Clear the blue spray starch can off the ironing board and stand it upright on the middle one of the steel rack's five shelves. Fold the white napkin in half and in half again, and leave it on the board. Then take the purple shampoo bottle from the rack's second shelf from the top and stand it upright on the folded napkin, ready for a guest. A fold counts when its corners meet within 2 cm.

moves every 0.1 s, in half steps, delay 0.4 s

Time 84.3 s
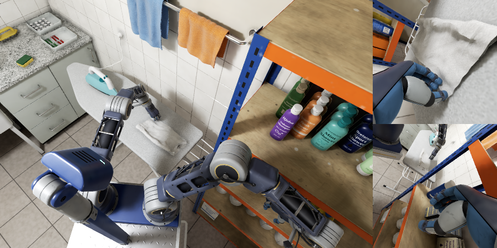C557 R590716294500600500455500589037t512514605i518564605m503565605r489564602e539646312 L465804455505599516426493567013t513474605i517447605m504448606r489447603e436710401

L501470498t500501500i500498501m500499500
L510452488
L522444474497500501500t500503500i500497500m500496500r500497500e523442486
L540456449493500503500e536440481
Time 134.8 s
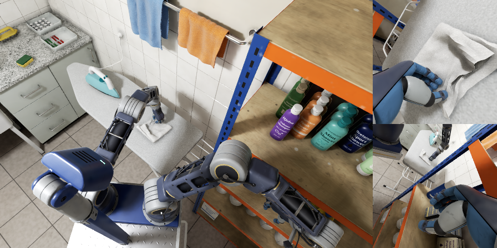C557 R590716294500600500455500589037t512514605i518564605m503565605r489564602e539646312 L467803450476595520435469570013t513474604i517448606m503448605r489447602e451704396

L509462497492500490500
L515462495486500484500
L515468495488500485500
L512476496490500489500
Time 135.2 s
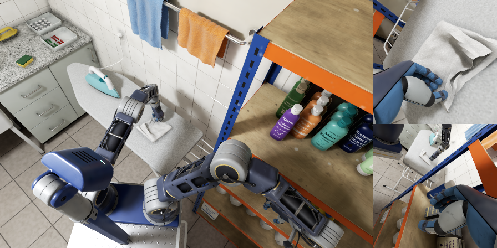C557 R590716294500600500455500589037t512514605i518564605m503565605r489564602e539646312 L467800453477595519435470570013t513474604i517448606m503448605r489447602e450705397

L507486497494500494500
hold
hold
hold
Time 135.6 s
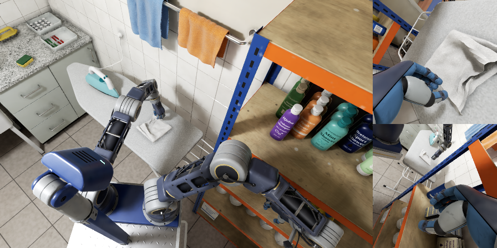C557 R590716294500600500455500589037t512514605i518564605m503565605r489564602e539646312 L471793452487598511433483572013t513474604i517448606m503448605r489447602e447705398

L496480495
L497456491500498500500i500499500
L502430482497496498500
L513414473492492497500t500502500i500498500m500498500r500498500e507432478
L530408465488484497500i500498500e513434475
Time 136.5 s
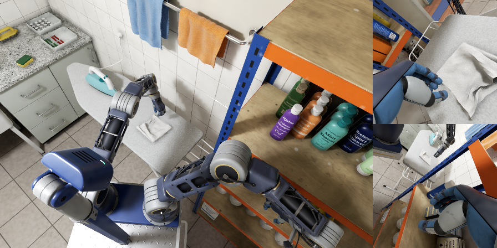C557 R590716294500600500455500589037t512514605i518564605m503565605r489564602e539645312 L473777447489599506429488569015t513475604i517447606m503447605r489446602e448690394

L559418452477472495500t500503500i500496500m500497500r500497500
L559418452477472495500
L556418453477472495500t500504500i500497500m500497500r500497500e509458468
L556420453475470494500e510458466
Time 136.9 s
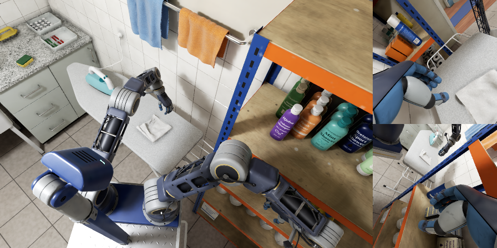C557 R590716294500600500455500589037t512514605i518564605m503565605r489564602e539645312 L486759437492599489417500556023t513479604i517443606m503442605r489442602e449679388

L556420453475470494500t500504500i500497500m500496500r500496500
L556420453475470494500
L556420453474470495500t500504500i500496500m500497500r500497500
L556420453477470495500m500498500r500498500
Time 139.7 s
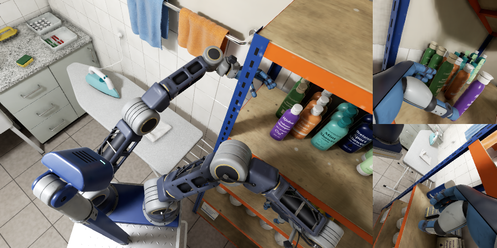C557 R590716294500600500455500589037t512514605i518564605m503565605r489564602e539646312 L580651382551528419415500447078t513506604i518415606m503415605r489415602e474661356

hold
hold
hold
hold
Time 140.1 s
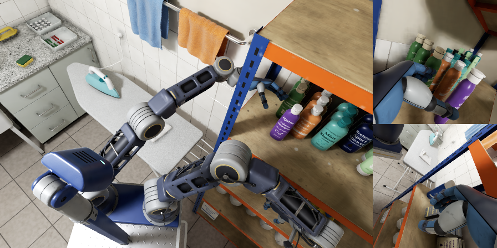C557 R590716294500600500455500589037t512514605i518564605m503565605r489564602e539646312 L586652374551526418415499447078t513506604i518415606m503415605r489415602e475660353

L496496495
hold
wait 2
L503502485t500498501i500499500r500501500
L511506472t500493501i500501500m500501500r500503500
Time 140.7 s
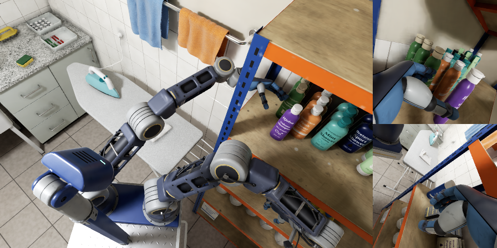C557 R590716294500600500455500589037t512514605i518564605m503565605r489564602e539646312 L586652373551526418415500447078t513506604i518415606m503415605r489415602e475660353

L519508460t500497500i500502500m500503500
L523508453t500497500i500502500m500505500r500504500
L524510449t500500499i500499499
L522510450t500501500m500504500r500503500
L518508457t500500499i500497498e511496476
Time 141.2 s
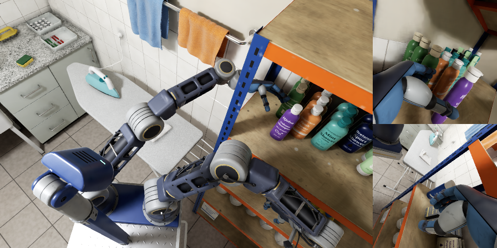C557 R590716294500600500455500589037t512514605i518564605m503565605r489564602e539646312 L588653370551526418415500447074t513503605i518417606m503416605r489417602e475659350

L513506468t500499499i500497498
L505502482i500492498
L500500493t500495501i500496499m500502500
Lt500499500i500497499m501500500
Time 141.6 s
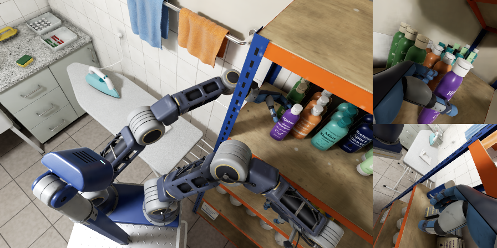C557 R590716294500600500455500589037t512514605i518564605m503565605r489564602e539646312 L593656360551526418415500447068t513502605i518421607m503421605r489420602e477657345

Lt500496500i500501500m500505500r500505500
Lt500498499i500502499
Lt500497500i500503500m500505500r500505500
Lt500496500m500505500r500505500
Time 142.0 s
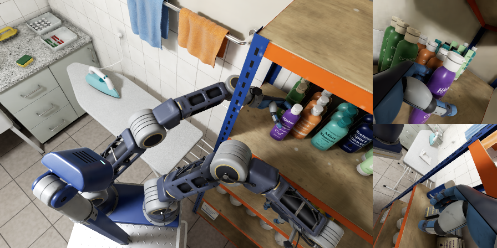C557 R590716294500600500455500589037t512514605i518564605m503565605r489564602e539646312 L595657357551526418415500447067t513499605i517417606m503423605r489421602e477657344

Lt499496500i500503500m500505500r500505500
Lt499496500m500505500r500505500
Lt500496500m500505500r500505500
Lt500496500i500503500m500505500r500505500
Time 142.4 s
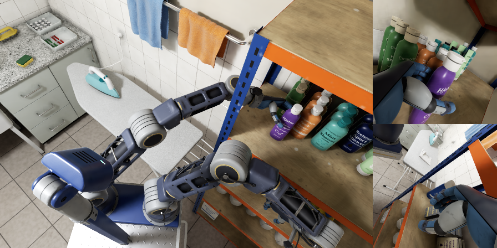C557 R590716294500600500455500589037t512514605i518564605m503565605r489564602e539646312 L595657357551526418415500447060t513496605i517420606m503428605r489426602e477657344

Lm500505500r500505500
Lt500496500i500503500m500506500r500505500
Lt500496500i500503500m500506500r500505500
Lt500496500m500500499r500505500
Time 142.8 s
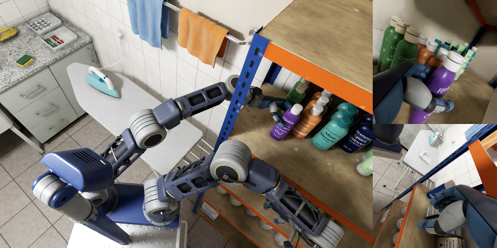C557 R590716294500600500455500589037t512514605i518564605m503565605r489564602e539646312 L595657357551526418415500447051t512492605i517422606m503433606r489432602e477657344

Lt500496500i500503500r500505500
Lt500496500i500503500m500497500r500505500
Lt500496500i500503500r501500500
Lt500500499i500503500r500499500
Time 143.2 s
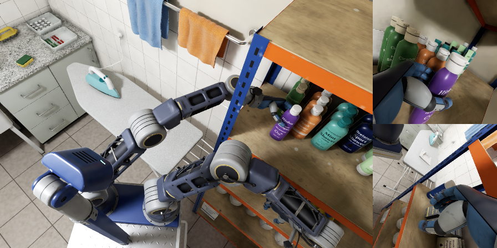C557 R590716294500600500455500589037t512514605i518564605m503565605r489564602e539646312 L595657357551526418415500447041t513487605i517426606m503440606r489439602e477657344

Li500503500
Lt500501500i500504500
Li500505500
Li500505500
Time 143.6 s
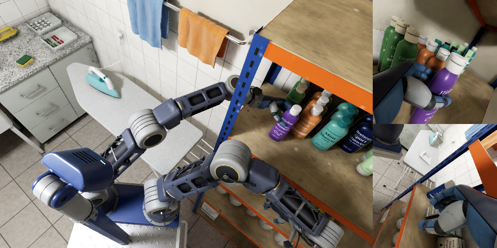C557 R590716294500600500455500589037t512514605i518564605m503565605r489564602e539646312 L595657357551526418415500447037t513484605i517430606m503437605r490441603e477657344

Li500506500
Li500507500
Li500507500
Li500507500
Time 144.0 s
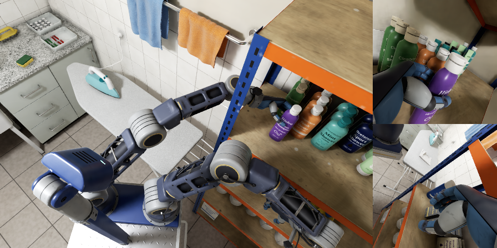C557 R590716294500600500455500589037t512514605i518564605m503565605r489564602e539646312 L595657357551526418415500447036t513485605i517435606m503437605r489441602e477657344

Lt500492499i500505499m500503500r500502499
Lt501482496i500508497m500505498r500503499
Lt502476494i500511496m500506498
Li500513496r500502500
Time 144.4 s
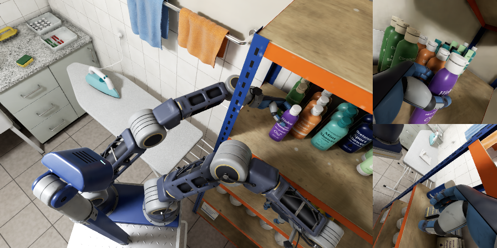C557 R590716294500600500455500589037t512514605i518564605m503565605r489564602e539646312 L595657357551526418415500447033t513485605i517442606m503437605r489441602e477657344

Li500515495m500505499r501503499
Lr501504499
hold
L497494498i499514496m500503499
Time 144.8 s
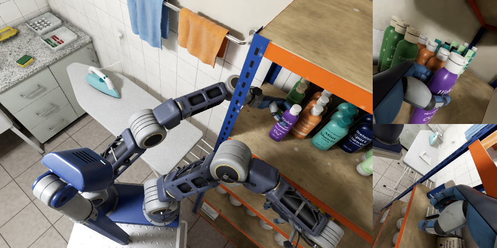C557 R590716294500600500455500589037t512514605i518564605m503565605r489564602e539646312 L595657357551526418415500447027t513481604i518442606m503441604r489442602e477657344

L496484500
L492474505
L482468521
L470470540
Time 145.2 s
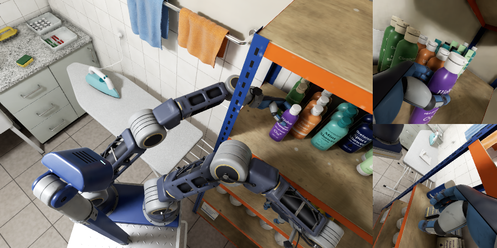C557 R590716294500600500455500589037t512514605i518564605m503565605r489564602e539646312 L595657357551526418415499447027t513481604i518442605m503442604r490442602e477657344

L466476549
L466484549
L472490537
L479490522
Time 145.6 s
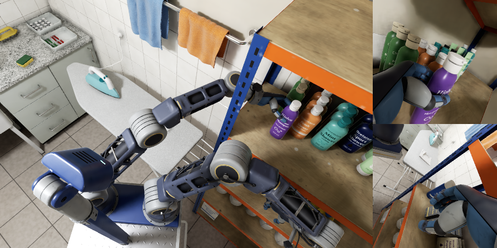C557 R590716294500600500455500589037t512514605i518564605m503565605r489564602e539646312 L593652361551526418415500447027t512481604i518442605m503441604r490442602e477658347

L489492510
hold
hold
hold
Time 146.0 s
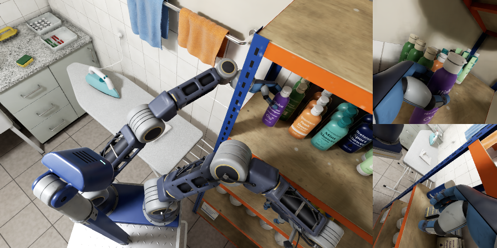C557 R590716294500600500455500589037t512514605i518564605m503565605r489564602e539646312 L587649370551526418415499447027t512481604i518442605m503441604r490442602e475659351

L482498510
L463500524
L442506541
L428516549500502500500
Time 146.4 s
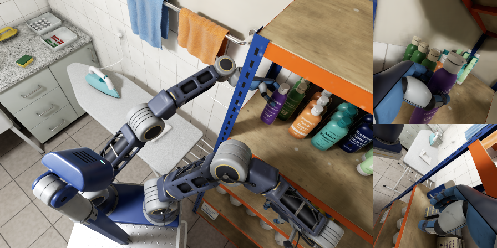C557 R590716294500600500455500589037t512514605i518564605m503565605r489564602e539646312 L586649371551526418415500447027t512481604i518442605m503441604r490442602e475659351

L419536548
L420558539500504500500
L427574529e462480507
L432588525502506501500e471488508
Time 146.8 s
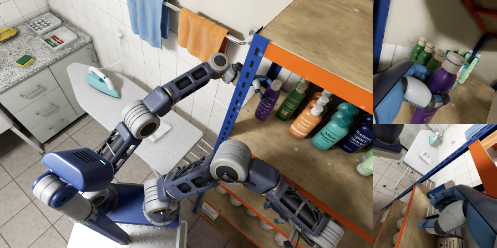C557 R590716294500600500455500589037t512514605i518564605m503565605r489564602e539646312 L577651378551526418415500447027t512481604i518442605m503441604r490442602e467655354

L435602520e477496514
L437604517501506503500e479502518
L440604512500506504500t496480494i499510497m500505499
L442606508500508504500t498479494i499512497r500502500
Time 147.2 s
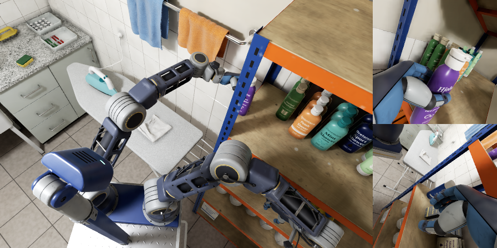C557 R590716294500600500455500589037t512514605i518564605m503565605r489564602e539646312 L561662387550525417414501449026t517481604i518443605m503441604r490441602e458650356

L436588514502506501500i499513496m500506499r500502500
L437588517502506501500
L437588517502506501500
L437588517501506503500t503481494r500503499
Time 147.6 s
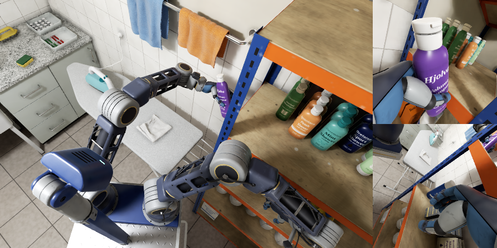C557 R590716294500600500455500589037t512514605i518564605m503565605r489564602e539646312 L547684391547526415412500452024t514479604i518444605m503441604r490442602e453650360

L434586517
L435586520500502500500e495532537
L433586523
L433582526502498501500
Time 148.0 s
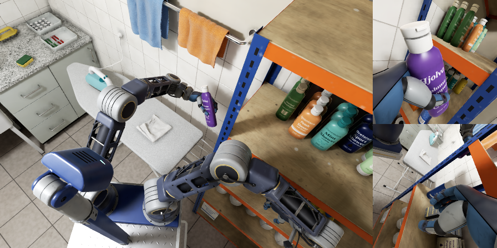C557 R590716294500600500455500589037t512514605i518564605m503565605r489564602e539646312 L534704395543526414410500456024t514479604i517444605m503441605r490442602e451655368

L429578533502494501500
L427574536502490501500
L424568544502484501500
L423560550502478501500
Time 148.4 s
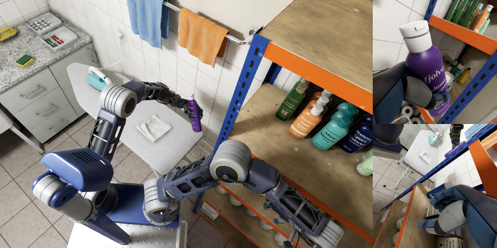C557 R590716294500600500455500589037t512514605i518564605m503565605r489564602e539646312 L520724400542526413410500456023t516479604i517444605m503441605r489443602e448662376

L421552556502472501500e466528531
L422542562502468501500
L426530564502464501500
L428524563502462501500
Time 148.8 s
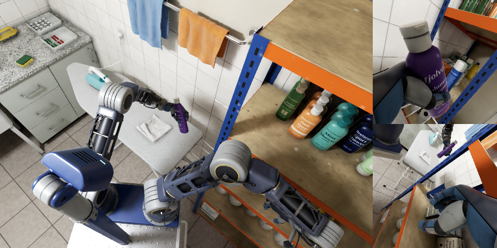C557 R590716294500600500455500589037t512514605i518564605m503565605r489564602e539646312 L504740410550527418415499448023t516479604i517444605m503441605r489443602e442670385

L432524561500462500500
L435530560499462502500
L440546557501464503500
L449566550502470501500e480550528
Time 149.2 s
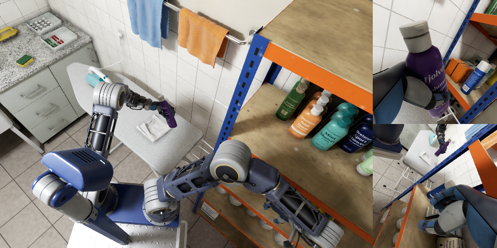C557 R590716294500600500455500589037t512514605i518564605m503565605r489564602e539646312 L490748422566528431428500431023t516479604i517444605m503441605r489443602e435673389

L469582530500482500500
L489586510
L498570499
L498548496
